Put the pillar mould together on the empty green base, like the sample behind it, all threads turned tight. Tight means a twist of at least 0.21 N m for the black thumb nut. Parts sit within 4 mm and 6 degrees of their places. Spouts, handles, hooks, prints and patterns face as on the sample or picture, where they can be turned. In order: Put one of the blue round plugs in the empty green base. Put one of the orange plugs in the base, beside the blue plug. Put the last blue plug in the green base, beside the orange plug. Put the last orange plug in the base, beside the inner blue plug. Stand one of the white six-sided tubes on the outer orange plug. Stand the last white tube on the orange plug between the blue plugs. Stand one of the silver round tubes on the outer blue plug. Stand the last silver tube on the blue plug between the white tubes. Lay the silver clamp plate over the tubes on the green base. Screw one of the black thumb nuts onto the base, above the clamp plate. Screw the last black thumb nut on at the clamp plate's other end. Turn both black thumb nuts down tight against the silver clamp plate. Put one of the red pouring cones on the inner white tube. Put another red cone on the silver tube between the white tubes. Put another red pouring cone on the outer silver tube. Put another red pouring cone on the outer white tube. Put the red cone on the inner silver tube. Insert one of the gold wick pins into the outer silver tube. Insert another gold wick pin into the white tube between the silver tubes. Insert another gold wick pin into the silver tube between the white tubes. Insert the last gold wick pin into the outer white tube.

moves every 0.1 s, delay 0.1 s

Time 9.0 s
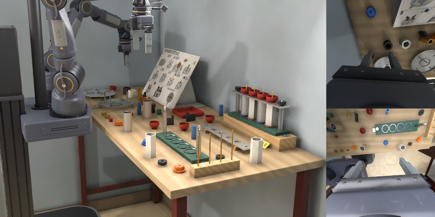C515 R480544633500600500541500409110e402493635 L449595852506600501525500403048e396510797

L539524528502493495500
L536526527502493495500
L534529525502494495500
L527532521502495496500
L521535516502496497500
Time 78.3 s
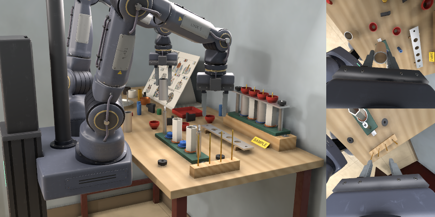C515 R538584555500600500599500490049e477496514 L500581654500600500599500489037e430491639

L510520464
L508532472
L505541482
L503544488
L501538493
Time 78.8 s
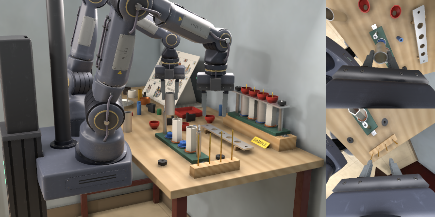C515 R538584555500600500599500490049e477496514 L506597636500600500599500489037e443494628

L500528495
L500516497
L500508499
hold
hold
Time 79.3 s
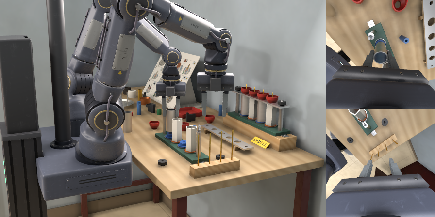C515 R538584555500600500599500490049e477496514 L507608634500600500599500489037e449496627

hold
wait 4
L498500500500499500500
L498502500
L498505500
L498508500
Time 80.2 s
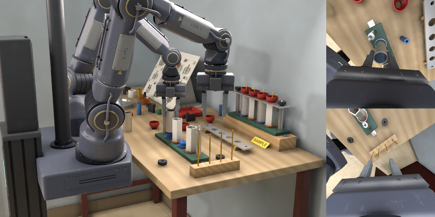C515 R538584555500600500599500490049e477496514 L507609634500600500600500490037e450497626

L498510500
L499511500
L499513500
L499516501
L499515501
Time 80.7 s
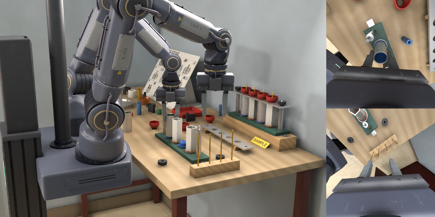C515 R538584555500600500599500490049e478496514 L506613633500600500600500490037e452498626

L498512501
L498512501
hold
hold
L498509501
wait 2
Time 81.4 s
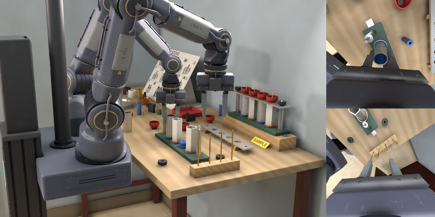C515 R538584555500600500599500490049e478496514 L507614633500600500600500490037e454499626

L498507501
L498505501
L498503501
L498501501500500500514
hold
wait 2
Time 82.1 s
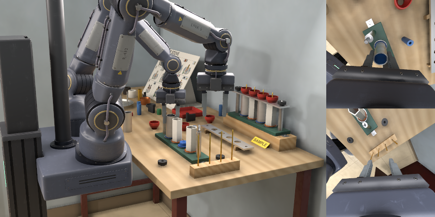C515 R538584555500600500599500490049e478496514 L507614633500600500600500490037e453499626

hold
hold
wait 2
R500500499 L499498500
R501500495 L499496500
R505499486 L499488500
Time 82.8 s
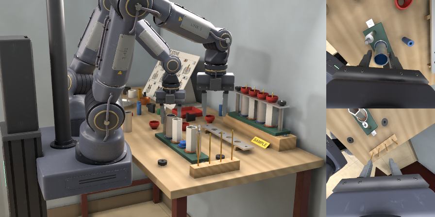C515 R538584555500600500600500490049e477496514 L506615633500600500600500490051e454499626

R509499477 L498480501500500500504
R510499472 L496470502
R510499473 L493462505
R507499482 L484461510
R503500491 L475466517
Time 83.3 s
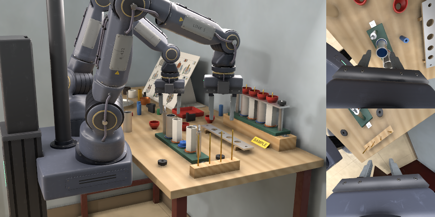C515 R543584543500600501599500490049e476496513 L505602634500600500600500490055e444494628

L465476524
R499499500 L458486529
L455498531
L454507531
L454514531
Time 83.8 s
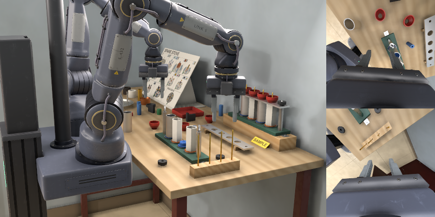C515 R544584541500600500599500490049e477496513 L488592647500600499600500490055e422490642

L455518530
L460521527501500500500
L464524523
L473523517
L484519510
